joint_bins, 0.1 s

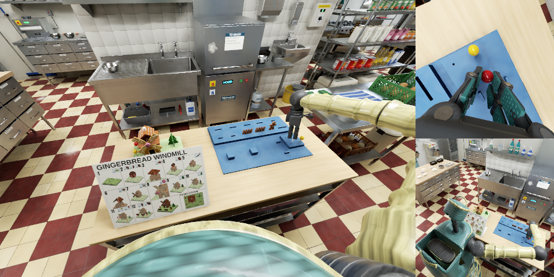R joints 106 65 56 86 93 85 -33, 710 -620 936, -20 -16 -97, -77 63 6, 21. Torso joints 714. Base. Head -8 45. Camera 131 -13 1565, 70 -10 -71, -14 -99 0

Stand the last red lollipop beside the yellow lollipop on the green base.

130 127 128 135 126 129 125 26 128 128 128 128 128 128
